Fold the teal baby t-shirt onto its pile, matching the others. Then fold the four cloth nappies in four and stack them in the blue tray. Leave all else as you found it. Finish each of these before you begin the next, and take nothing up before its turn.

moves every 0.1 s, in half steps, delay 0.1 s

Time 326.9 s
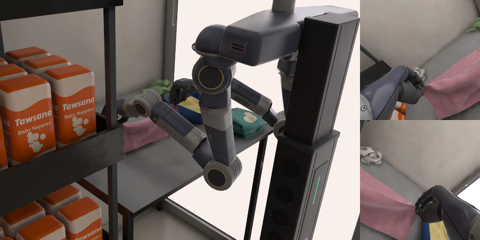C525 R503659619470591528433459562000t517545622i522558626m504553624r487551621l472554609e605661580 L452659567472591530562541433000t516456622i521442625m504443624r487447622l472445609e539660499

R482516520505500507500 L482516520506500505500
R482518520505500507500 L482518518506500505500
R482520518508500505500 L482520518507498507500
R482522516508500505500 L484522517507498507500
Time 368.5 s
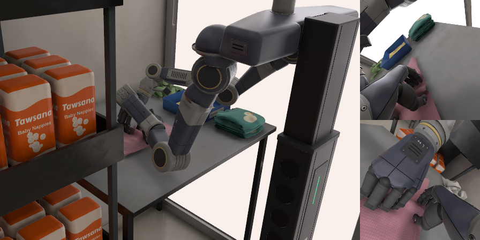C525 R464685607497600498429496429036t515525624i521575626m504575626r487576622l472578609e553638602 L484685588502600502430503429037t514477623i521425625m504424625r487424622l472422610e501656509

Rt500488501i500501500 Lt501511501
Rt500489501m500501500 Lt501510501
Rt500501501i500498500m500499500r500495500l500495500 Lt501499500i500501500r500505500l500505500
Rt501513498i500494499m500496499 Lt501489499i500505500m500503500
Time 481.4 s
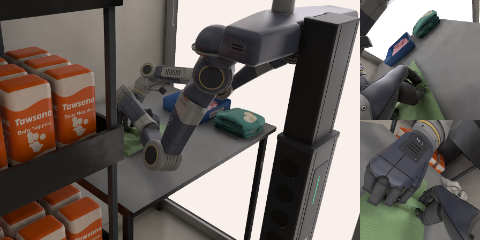C525 R460686608498600498432497427003t516543621i521559624m504562624r488560621l472562610e547632602 L481686590502600504434504425002t516457621i520440624m504438624r487441622l473439609e495654506

Rr500499500
Rt501512495m500496499 Li500507498
Ri500491497m500496499r500498500l500499500 Lm500503499r500501500l500501500
hold
Rt501513495m501496499 Li500508498
Rl500499500
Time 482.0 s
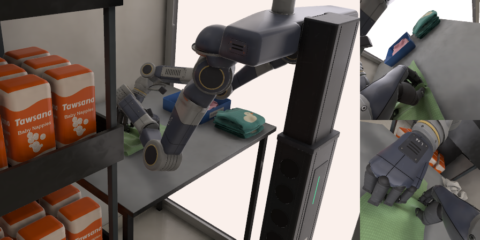C525 R460686608498600498432497427002t516543621i521559624m504561624r488557622l472559610e547632602 L481686590503600504434504425002t516457621i521441624m504439624r487442622l472441609e495654506

Rm500495499 Lm501504499
Ri499490497r500499500 Lt501491497r500501500
Ll500501500
Rt501514494l500499500
Rm501495498r500499500 Lm500504499
R504504500 L502506498
R504486500502502498500r500499500 L502488498t501490496i500509497r500501500
R504464500502502496500 L502466496
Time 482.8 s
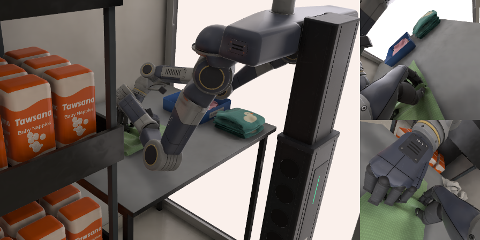C525 R460685608498600498432497427002t516543622i521559625m504560625r488556622l472558610e547632602 L481685590503600503434504425002t516457621i521441624m504440624r487443622l472442609e495654506

R502448498502502496500i499489496 L502450498l500501500
R502444498504502496500 L502446498
R502448498504502496500 L504448498
R502448498504502496500 L502448500500500498500
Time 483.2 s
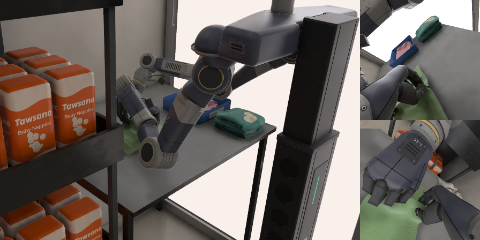C525 R460675608501600501430501428001t516543622i520559625m504560625r488556622l472558610e547632602 L481675589502600503434504425001t516457621i521441624m504440624r487443622l472442609e492652507

R500450498504502496500 L502450500r500501499
R500450500504500496500 L502452498502500498500e475484506
R504450502505500494500 L504450500
R506448503505500494500 L504448502502500498500
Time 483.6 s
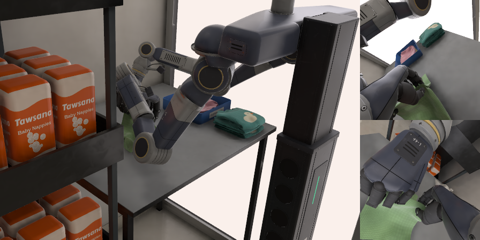C525 R460664608504600504430505429001t516543622i520559625m504560625r488556622l472558610e545629603 L481664589504600504434505425001t516457621i521441624m504440624r487444621l472443609e488650509

R507446507505500494500 L509446509502502496500
R511444515505500494500 L513446515504500496500
R516446522505500494500 L514446521504500496500
R520448524505500494500 L518448524504500496500
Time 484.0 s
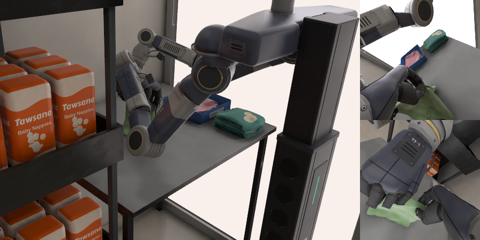C525 R461652611508599508430511429001t516543622i520559625m504560624r488556622l472558610e542624605 L482653592506600507434509426001t516457621i521441624m504440625r487444621l472443609e483646512

R520454526505500494500 L522454526504500496500
R522462526505500494500 L524462526504500496500
R523472528504500496500 L521474528504500496500
R523484528504500496500r500499500 L523484528504500496500
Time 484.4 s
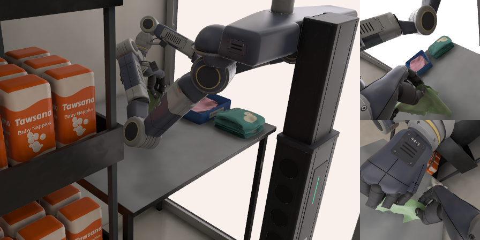C525 R465643617511599511431516430001t516543622i520559625m504560624r488556622l472558610e541619608 L486643598508599510434513426001t516457621i521441624m504440625r487444621l472443609e479642517

R525492529505500494500 L527492529
R529494531505500494500 L529496531502500498500
R533494535504500496500 L531496535504500498500
R534496538504500496500 L532496537504500498500
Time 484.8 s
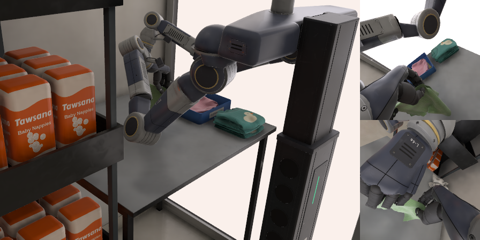C525 R471641624515598514431521430001t516543622i520559625m504559624r488555622l472558610e542618611 L492642605511599512434516426001t517457621i521441624m504440625r487444621l472443609e479641522

R524498526 L524498524502500498500
L511498509
R502498498
hold
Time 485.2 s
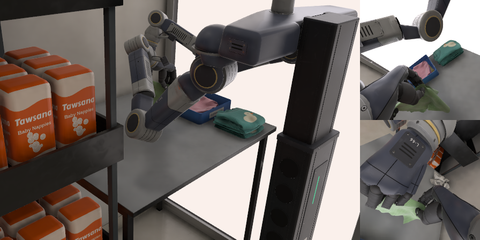C525 R474641629516597516431522431001t516543622i520559625m504559624r488555622l472558610e544619614 L495641610512599513434517427001t516457621i521441624m504440625r487444621l472443609e480640525

hold
L502500498
hold
hold
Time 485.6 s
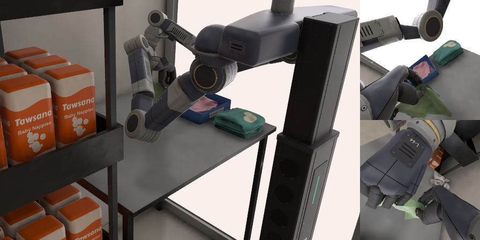C525 R474641629516597516431523431001t516543622i520559625m504559624r488555622l472558610e544619614 L495642610512598513434517427001t517457621i521441624m504440625r487444621l472443609e480640525

hold
hold
hold
hold
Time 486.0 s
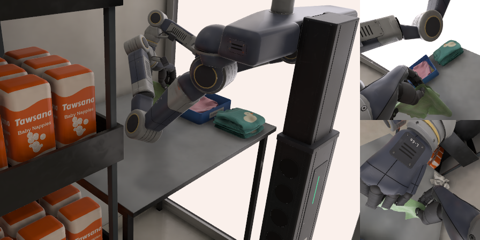C525 R474641629516597516431523431001t516543622i520559625m504559624r488555622l472558610e544619614 L495642610512598513434517427001t517457621i521441624m504440625r487444621l472443609e480640525

hold
hold
hold
hold
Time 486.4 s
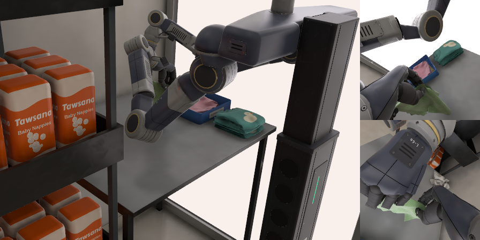C525 R474641629516597516431523431001t516543622i520559625m504559624r488555622l472558610e544619614 L495642610512598513434517427001t516457621i521441624m504440625r487444621l472443609e480640525

hold
hold
hold
hold
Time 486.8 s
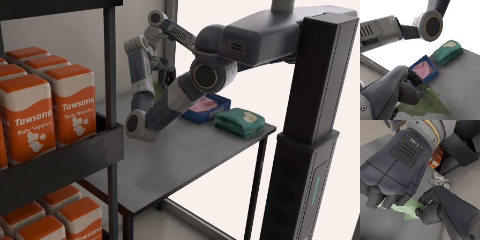C525 R474641629516597516431523431001t516543622i520559625m504559624r488555622l472558610e544619614 L495642610512598513434517427001t517457621i521441624m504440625r487444621l472443609e480640525

hold
hold
hold
hold
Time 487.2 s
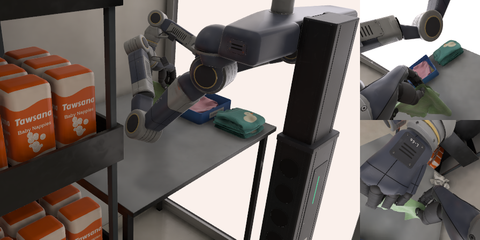C525 R474641629516597516431523431001t516543622i520559625m504559624r488555622l472558610e544619614 L495642610512598513434517427001t517457621i521441624m504440625r487444621l472443609e480640525

hold
hold
hold
hold
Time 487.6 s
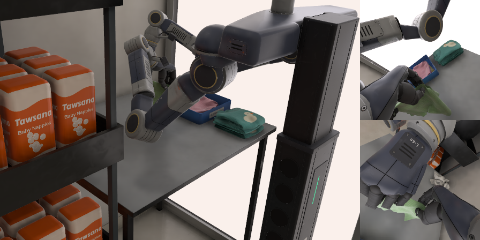C525 R474641629516597516431523431001t516543622i520559625m504559624r488555622l472558610e544619614 L495642610512598513434517427001t517457621i521441624m504440625r487444621l472443609e480640525

hold
hold
hold
hold
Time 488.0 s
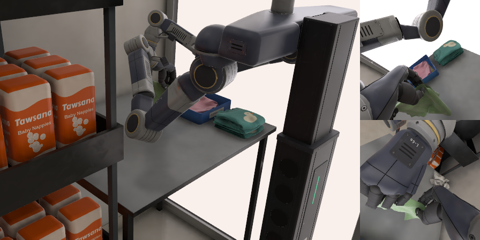C525 R474641629516597516431523431001t516543622i520559625m504559624r488555622l472558610e544619614 L495642610512598513434517427001t517457621i521441624m504440625r487444621l472443609e480640525

hold
hold
R518498518502500498500 L518498518
R535498536504500496500 L535498536502500498500
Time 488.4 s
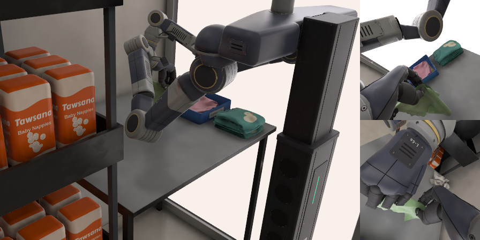C525 R475641629516597516432523431001t516543622i520559625m504559624r488555622l472558610e544619614 L496642610512598513434517427001t517457621i521441624m504440625r487444621l472443609e480640525

R542498542504500496500 L542498542
R542498542504500496500 L540498542502500498500e501488526
R538498538505500494500 L538496538504500498500
R537498536505500494500 L537498536504498498500
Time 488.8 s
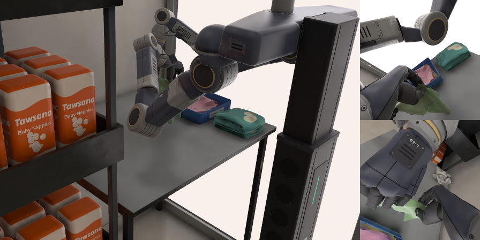C525 R483641639519596519432527432001t516543622i520559625m504559624r488555622l472558610e547620618 L504641620513598514434519427001t517457621i521441624m504440625r487444621l472443609e481638531

R537500534505500494500l500499500 L537502534504498496500
R537504532505500494500 L537504532504500496500
R535510532505500494500 L535510530504500496500
R535516530507500495500 L535514530504500496500
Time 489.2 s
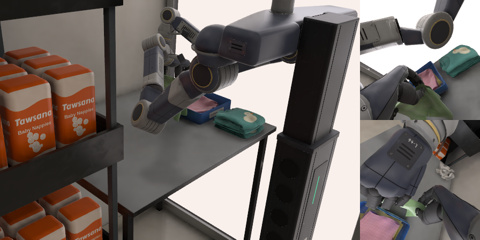C525 R491642646523595522433532433001t516543622i520559625m504559624r488555622l472557610e551621621 L512642628515597517435523427001t517457621i521441624m504440625r487444621l472443609e483637536

R533518529507500495500 L535518530504500496500
R533520529505500494500 L533522529504500496500
R533522529505500494500 L533522529504500498500
R533520529504500496500 L533520529504500498500
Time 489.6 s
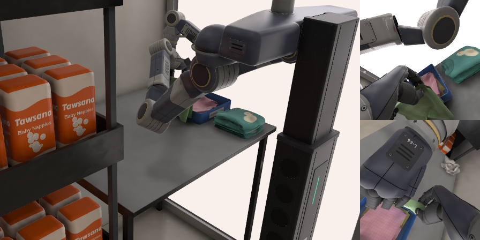C525 R498646654527593526435537434001t516543622i520559625m504559624r488555622l472557610e555623624 L519647635518597519436526428001t517457621i521441624m504440625r487444621l472443609e487638539

R533518529504500496500 L533520529
R533520529504500496500 L533520529502500498500
R533520529504500496500 L533518529504500496500
R533518531 L533518529
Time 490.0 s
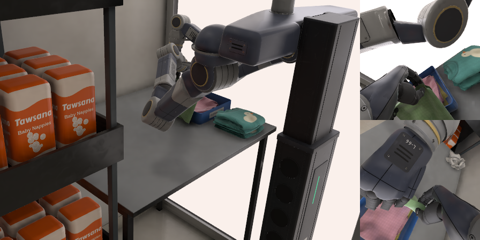C525 R505651661529591529436541435001t516543622i520559625m504559624r488555622l472557610e559626626 L526651642519596521436528429001t517457621i521441624m504440625r487444621l472443609e490638543

R533520529502500498500 L533520529
R533522529502500496500 L531520529502500498500
R531522529 L531522529
R529522527502500498500 L529522527
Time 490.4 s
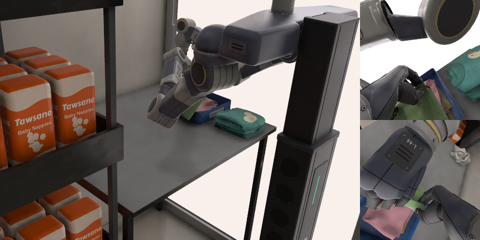C525 R512656668531590530437543436001t516543622i520559625m504559624r488555622l472557610e563627628 L533656649521595522436530429001t517457621i521441624m504440625r487444621l472443609e494637548

R530526525 L528524525502498500500
R528528523502500498500 L528528523
R526530523 L526530523502500500500
R526532523502500500500 L526532523
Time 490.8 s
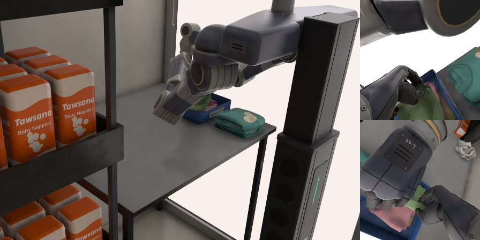C525 R518662675532589531437545436001t516543622i520559625m504559624r488555622l472557610e567629629 L539662656521595523437531429001t517457621i521441624m504440625r487444621l472443609e499636552

R526534521502500500500 L526534521
R524536518 L524536520
R522536520 L522538518
R520536518 L521534516
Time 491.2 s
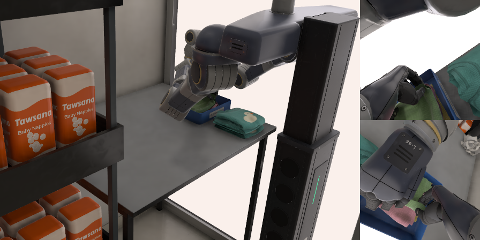C525 R524670680532589532437545437001t516543622i520559625m504559624r488555622l472557610e571631630 L544670661521595523437531429001t517457621i521441624m504440625r487444621l472443609e504634556

R513522509 L513520509
L504506500
hold
hold
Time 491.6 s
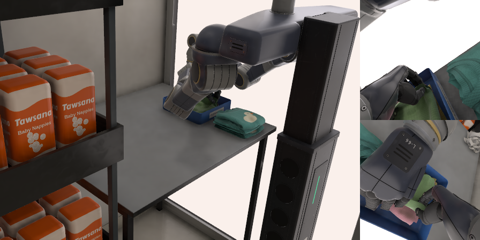C525 R526674682532589532437545437001t516543622i520559625m504559624r488555622l472557610e573632630 L547674663521595523437531429001t517457621i521441624m504440625r487444621l472443609e507633558

hold
hold
R498498496 L500498496
hold
hold
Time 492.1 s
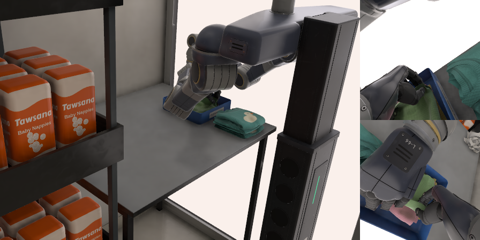C525 R526674682532589532437545437001t516543622i520559625m504559624r488555622l472557610e573632630 L546674663521595523437531429001t517457621i521441624m504440625r487444621l472443609e507633558

hold
hold
R502502498500500502500 L502502498498500502500
R504506500498500504500 L502506500495500506500
R506506503496500504500 L504506500493500507500
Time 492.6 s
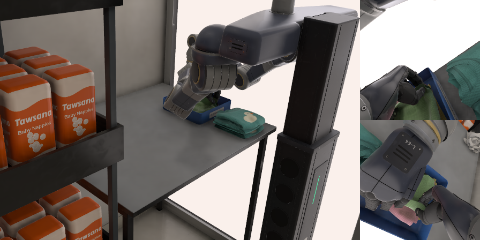C525 R526675682531590532437544436001t516543622i520559625m504559624r488555622l472557610e573632630 L547675663520596522436529429001t517457621i521441624m504440625r487444621l472443609e508633559

R506506503496500504500 L504506500493500505500
R504504500498500504500 L504502500496500504500
R504500500 L504498500t500491497i499508498
R504496500t501509497i500492498m500496499r500501500l500501500 L504496500500500502500t500493498i499507498m500503499
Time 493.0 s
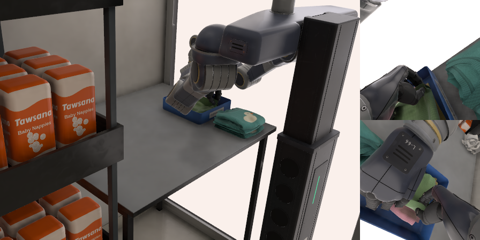C525 R527676683529591529436541435001t516543622i520559625m504559624r488555622l472557610e574632630 L547677664516597518435524428001t517457621i521441625m504440625r487444621l472443609e509630561

R504496500t500497500i501499499m499500500r500505500l500505500 L504498500498500502500t500494498
R504496500t499490503i501503501m500503501r500507500l500506500 L504498500498500502500t500498499i500504498m500502499r500499500l500498500
R506496503t499488503i501505501m500504501r500507500l500507500 L504496500t499507502i500499500m500498500r500495500l500494500
Rt499488502i500506501m500505501r500506500l500506500 L504496500500500502500t499513503i500495501m500495501r500491500l500493500
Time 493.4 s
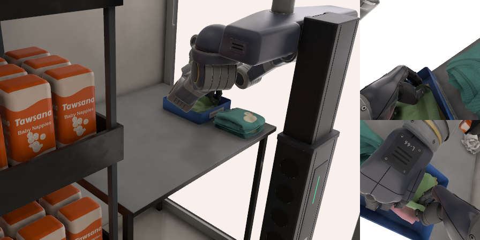C525 R527676684529591529436541435008t515537623i521560625m504561625r488560622l472562610e574632631 L548676665515598516435522427002t516458622i521441625m504440625r487444621l472442609e510628563

R504496500t500494500i500503500 L504496500t499513503i500494501m500495501l500493500
R504488500500500498500i500502500l500503500 L502490500502500500500t499510501i500495500r500495500l500495500
R506480503502500496500t500499500m500501500r500501500 L502482498504500496500t500504500m500498500
R504478502504500496500r500501500 L502478498505500494500i500499500l500498500e490498497
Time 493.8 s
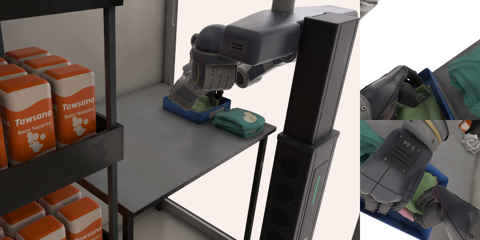C525 R528674685530591529436542435021t515529624i521565626m504565626r488565622l472567610e574631631 L549675666515597517435522428021t515471625i521435625m504435626r487435621l472433609e511627564

R504478500504500496500t500499500i500501500m500501500r500501500 L502478500505500494500r500499500
R504476500 L504476500507500495500
R504474500502500498500 L502476498507500495500
R500464496502500498500 L491472487504498496500
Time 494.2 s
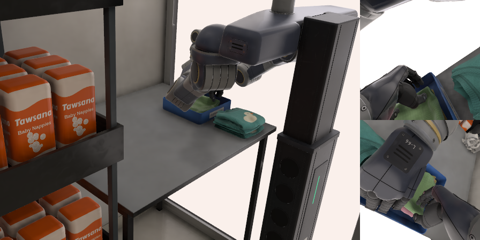C525 R529669686531590532437544436023t515528624i521566626m504566626r488566622l472568610e574630632 L550671666519596521436528429022t515472624i521435625m504434625r487434621l472432609e509628563

R495452491 L480466476
R493446489 L475466469502498498500
R493450489 L475468471502498498500
R497470492 L486480481
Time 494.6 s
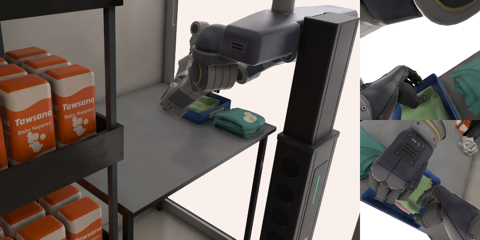C525 R528660685532589532437545437023t515528624i521566626m504566626r488566622l472568610e573627634 L545664662520595524438531428022t515472624i521435625m504434625r487434621l472432609e504631558

R498490496
hold
hold
L493494489
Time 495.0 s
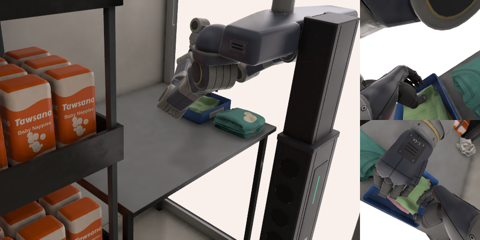C525 R528657685532589532437545437023t515528624i521566626m504566626r488566622l472568610e572626634 L544662661520595523438531428022t515472624i521435625m504434625r487434621l472432609e502632557

L486492479
L482492474500498500500
L482492476
L484492476
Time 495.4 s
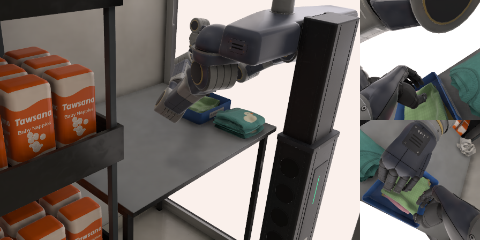C525 R528657684532589532437545437023t515528624i521566626m504566626r488566622l472568610e572626634 L541661657520595524438531428022t515472624i521435625m504434625r487434621l472432609e500634554

R502496498500502500500 L482490474498500502500
R499486494498510502500 L470484461498498502500
R497476490498518504500 L457482444498496502500e468518459
R493474487497522506500 L452480437498494502500
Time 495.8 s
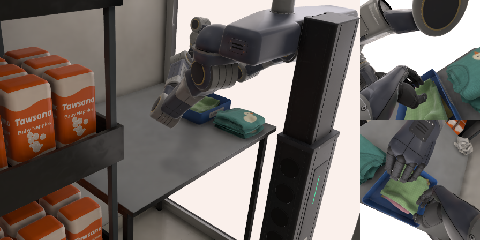C525 R528656684533590529434544440023t515528624i521566626m504566626r488566622l472568610e572626634 L536658650519596523439530426022t515472624i521435625m504434625r487434621l472432609e497637549

R493478487495524506500 L452482439498494500500
R493482489495526506500 L454484441498494500500
R493486489495528508500 L451486443498494502500
R493488487495530510500 L451488445498494502500
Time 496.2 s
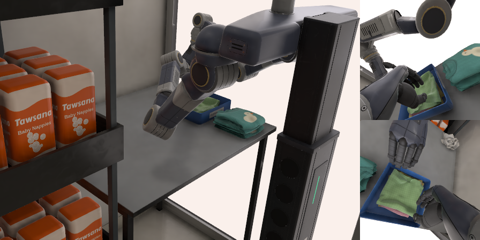C525 R526652682533592520421539452023t515528624i521566626m504566626r488566622l472568610e571626634 L525655637517596523443529423022t515472624i521435625m504434625r487434621l472432609e492642538

R493488485497530510500 L451492447498492500500
R493488485497530510500 L453494449498490500500
R493490485497530510500 L453494449500490500500
R493492485497532510500 L451494451500488500500
